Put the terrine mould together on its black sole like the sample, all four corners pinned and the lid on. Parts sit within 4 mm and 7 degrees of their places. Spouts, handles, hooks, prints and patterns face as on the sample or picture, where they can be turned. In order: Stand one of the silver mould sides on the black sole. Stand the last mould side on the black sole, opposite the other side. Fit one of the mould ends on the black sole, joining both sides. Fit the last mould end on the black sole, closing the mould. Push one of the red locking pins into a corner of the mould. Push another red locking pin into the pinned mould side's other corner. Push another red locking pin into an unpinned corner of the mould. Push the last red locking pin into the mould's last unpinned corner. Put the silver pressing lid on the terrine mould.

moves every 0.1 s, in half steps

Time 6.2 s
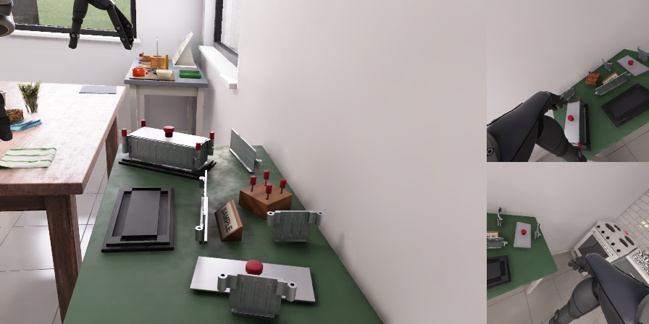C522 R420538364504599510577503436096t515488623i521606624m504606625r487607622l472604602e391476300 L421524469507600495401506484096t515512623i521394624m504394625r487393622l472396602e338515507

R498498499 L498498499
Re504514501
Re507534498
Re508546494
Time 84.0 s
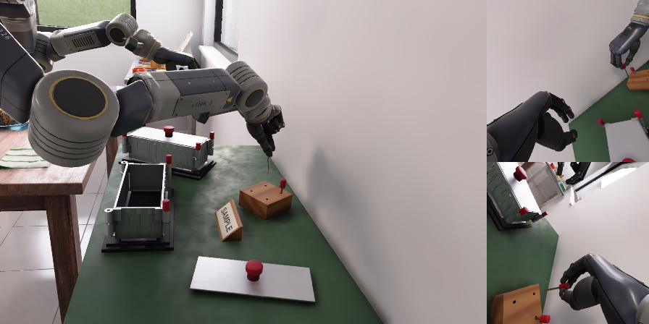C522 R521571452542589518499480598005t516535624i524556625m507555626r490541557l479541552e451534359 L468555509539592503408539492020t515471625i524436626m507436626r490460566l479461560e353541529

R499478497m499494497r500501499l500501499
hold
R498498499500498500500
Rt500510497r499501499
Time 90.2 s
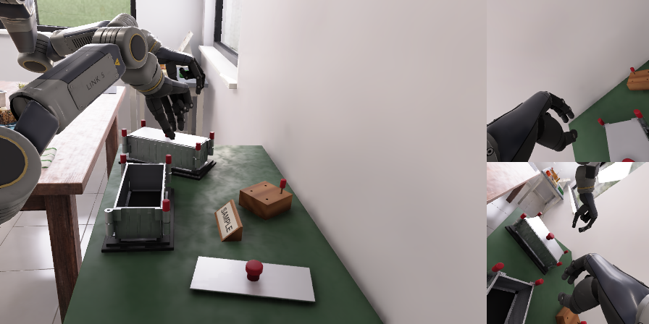C522 R470562445531594514514481597023t515528625i524566626m506566625r490539565l478539559e434547342 L468555509539592503408539492020t515471625i524436626m507436626r490460566l479461560e353541529

R606498493508510503500r500501501e530472499
R606502491508510503500r500501501
R606504491506510502500
R604510491506510502500
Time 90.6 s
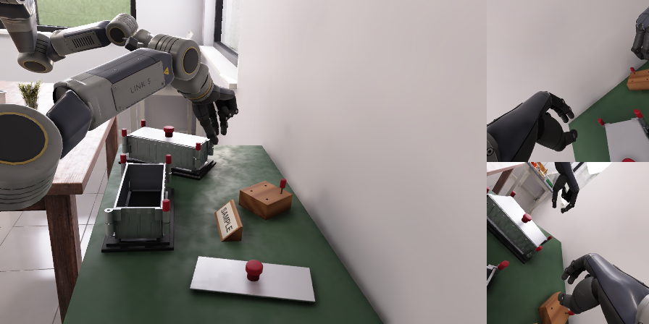C522 R494563444529594516521478595023t515528625i524566626m506566625r490540566l479539559e440541344 L468555509539592503408539492020t515471625i524436626m507436626r490460566l479461560e353541529

R604516492508510501500
R602522492508510501500
R600528491506510500500e528480530
R593538493506510500500
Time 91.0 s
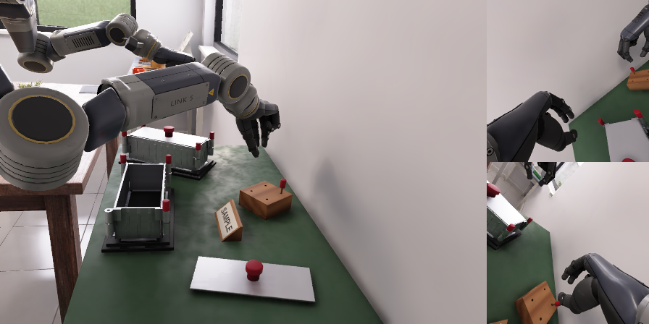C522 R514568443529594518527474592023t515528625i524566626m506566625r490540566l479539559e446537349 L468555509539592503408539492020t515471625i524436626m507436626r490460566l479461560e353541529

R582546494506508500500
R559550494504506499500
R539546496504506499500
R520534498
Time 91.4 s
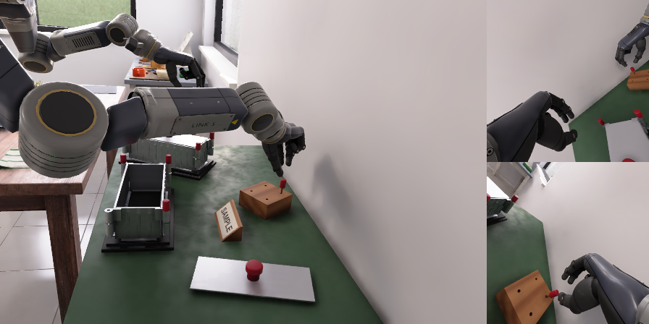C522 R529579442529593520533470590023t515528625i524566626m506566625r490540566l479539559e448537357 L468555509539592503408539492020t515471625i524436626m507436626r490460566l479461560e353541529

R507520498502502501500
R501510498500502500500
hold
hold
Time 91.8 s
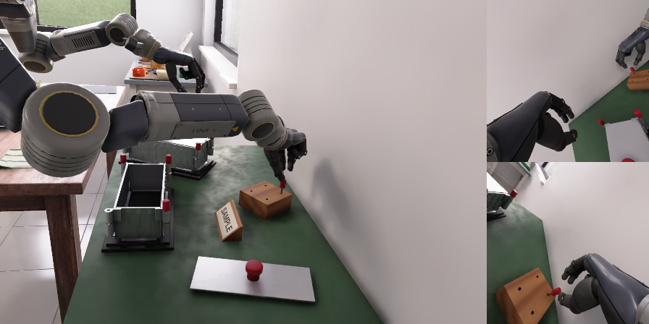C522 R530581442529593520534470589023t515528625i524566626m506566625r490540566l479539559e448538359 L468555509539592503408539492020t515471625i524436626m507436626r490460566l479461560e353541529

R497498497
hold
R497504497
R496512499501500498500
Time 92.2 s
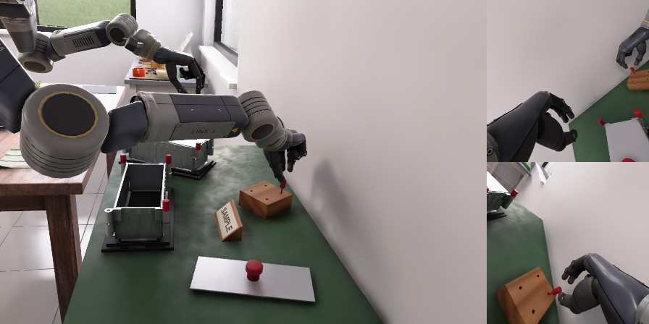C522 R530581442529593520534470589023t515528625i524566626m506566625r490540566l479539559e448538359 L468555509539592503408539492020t515471625i524436626m507436626r490460566l479461560e353541529

R498520499
R498524499t500505500i500495500m500496500
R498520499t500506500i500494500m500495500
R499512497t500506500i500493500
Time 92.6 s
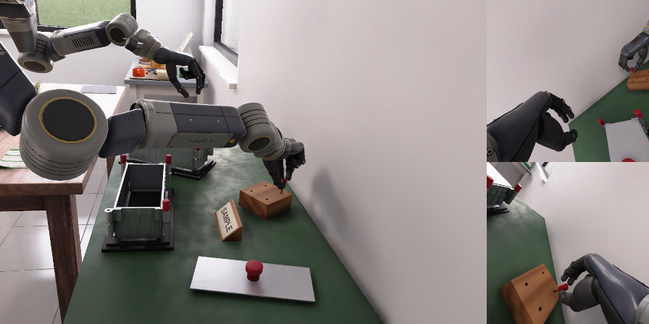C522 R530587442530593520534470589014t515532625i524561626m506562625r490540566l479539559e447540360 L468555509539592503408539492020t515471625i524436626m507436626r490460566l479461560e353541529

R496504499t500506500i500493500m500495500
R496500499t500505500i500493500m500495500
Rt500505500i500493500m500495500
Rt500503499i499497499m500499499
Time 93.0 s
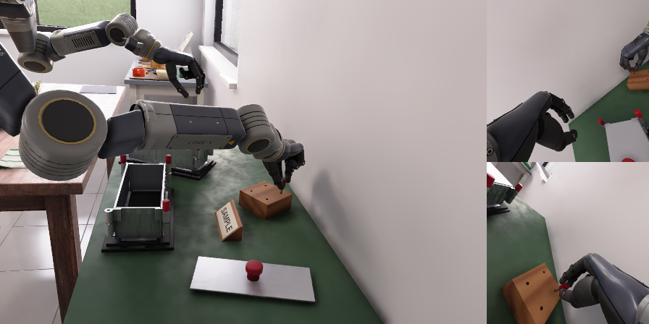C522 R530587442530593521534469589006t515535625i525555627m506558626r490540566l479539559e447540361 L468555509539592503408539492020t515471625i524436626m507436626r490460566l479461560e353541529

Rt501508497i499496498m500498498r500500499l500500499
Rt501513495i498495497m500495497r500500497l500500497
Rm500495498
Rt501509497i499496498m500496498r500500497
Rr500500497l501501498
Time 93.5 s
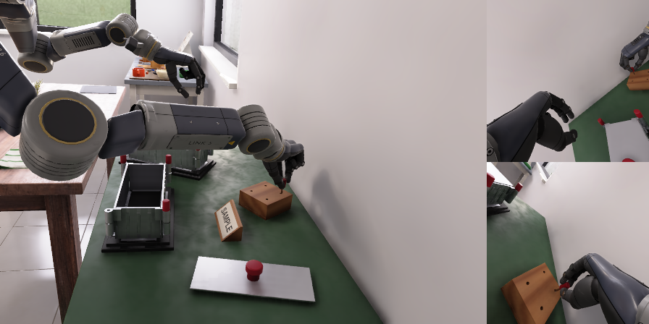C522 R530587442530593520534470589005t515537624i524555626m506559625r490540563l479539557e447540361 L468555509539592503408539492020t515471625i524436626m507436626r490460566l479461560e353541529

R498496499l501501498
R498490499r500500497l501501498
R498482499t502509497r500500497l500500498
R497468497
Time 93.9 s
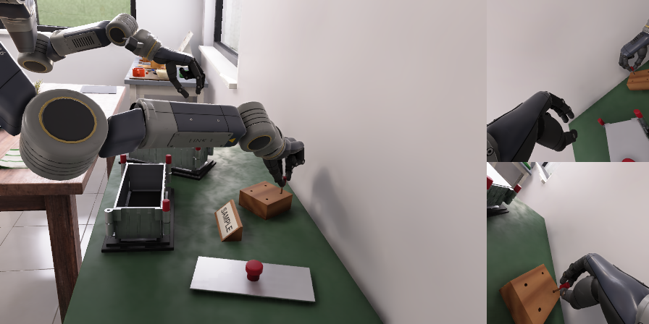C522 R530586442530593520534470589005t515537624i524555625m506559625r490540560l479540554e447540360 L468555509539592503408539492020t515471625i524436626m507436626r490460566l479461560e353541529

R497454497m500495498r500501497l500500498e509482484
R499440497e515476482
R499432497e516474484
R496444499i498495498r500501499l500501499e511480491
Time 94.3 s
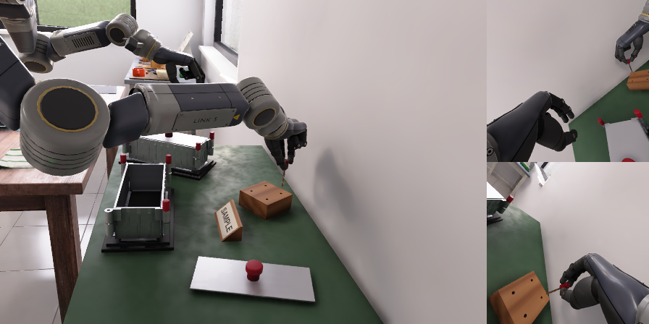C522 R530573442530593520534470589005t515537624i524555625m506559625r490541557l479540552e450535356 L468555509539592503408539492020t515471625i524436626m507436626r490460566l479461560e353541529

R496460499e508484494
R499478497
Ri499495499m500496499r499501499l500501499
hold
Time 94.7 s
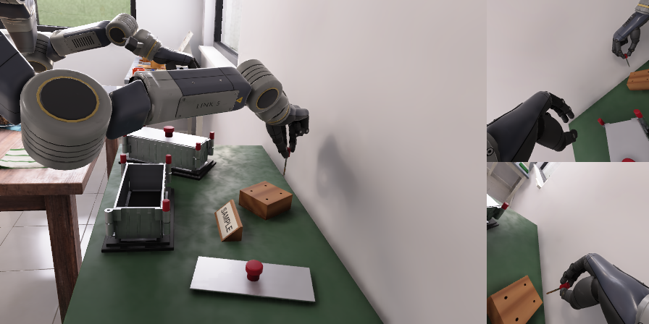C522 R530568442530593520534470589005t515537624i524556625m506558625r490541557l478541551e451533355 L468555509539592503408539492020t515471625i524436626m507436626r490460566l479461560e353541529

hold
R489496494501498498500
R479494489500494500500
R461490477500490500500
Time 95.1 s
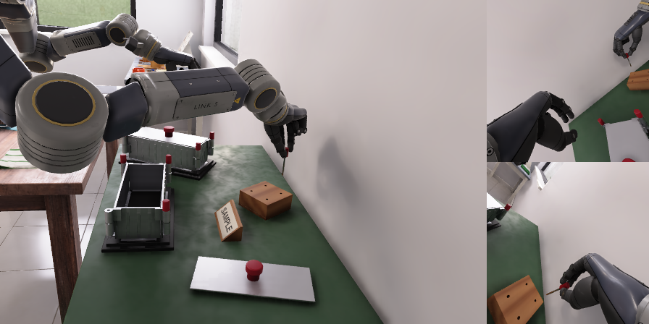C522 R528568441530593521532470590005t515537624i524555626m506559625r490542556l478542551e450534354 L468555509539592503408539492020t515471625i524436626m507436626r490460566l479461560e353541529

R444484465500486500500
R429480455498482499500
R418480449497478501500t502510497i498494498m500495498r500501500e462514443
R412480447497476501500t502512496m500494497e460512442
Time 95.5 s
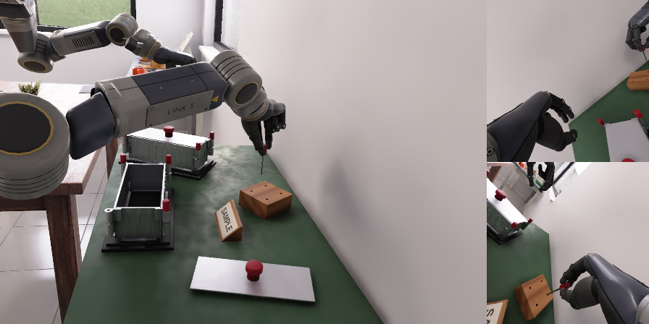C522 R514564432528593524520470593005t515537624i524555626m506559625r490542556l478542551e442538343 L468554509539592503408539492020t515471625i524436626m507436626r490460566l479461560e353541529

R410480447496476501500i498494497
R410480447496476501500
R410482447497476501500m499495498
R411484445497476501500e450512460
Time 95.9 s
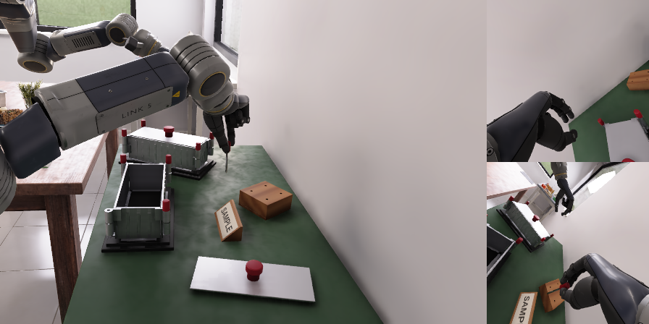C522 R495560421524594526503472596005t515537624i524555625m506558625r490543556l478542551e431543332 L468555509539592503408539492020t515471625i524436626m507436626r490460566l479461560e353541529

R411484445497476501500e450508460
R410488447496474501500e448508466
R410490447496474499500e444510471
R410494447497476501500e441510474
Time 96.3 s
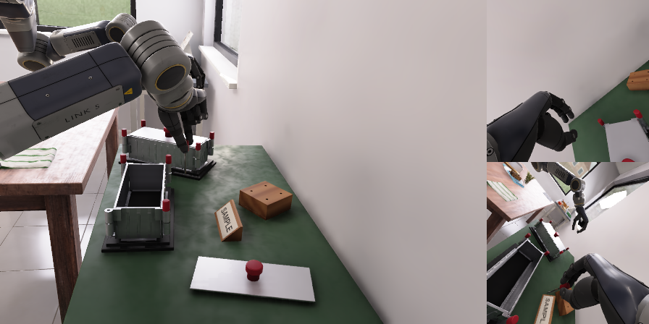C522 R475557409520594528486474596005t515537624i523555625m506558625r490543556l478542551e419545324 L468554509539592503408539492020t515471625i524436626m507436626r490460566l479461560e353541529

R410498447497476501500e438512477
R412504447496476501500e437512481
R416512449496478499500e434514489
R430524458498480499500e438514496
